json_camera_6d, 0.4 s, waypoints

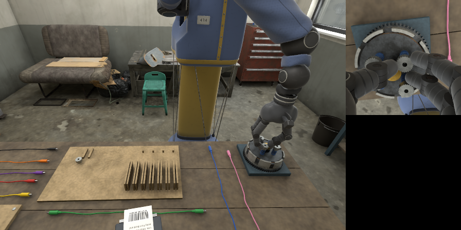R 350 105 670, -2 83 56, -99 -11 13, 12, tips 0 -18 175, 15 19 178, -15 14 178. Base. Camera 579, 1 -82 -57
{"arm": {"position": [0.350, 0.105, 0.670], "rotation": [-0.169, 0.548, -0.819, -0.986, -0.108, 0.131], "gripper": 0.012, "thumb": [0.000, -0.018, 0.175], "index": [0.015, 0.019, 0.178], "middle": [-0.015, 0.014, 0.178]}, "base": [0.000, 0.000, 0.000]}

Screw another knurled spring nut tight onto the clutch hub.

{"arm": {"position": [0.349, 0.109, 0.666], "rotation": [-0.850, 0.282, -0.444, -0.526, -0.482, 0.701], "gripper": 0.000, "thumb": [0.000, -0.014, 0.174], "index": [0.015, 0.011, 0.176], "middle": [-0.015, 0.009, 0.176]}, "base": [0.000, 0.000, 0.000]}
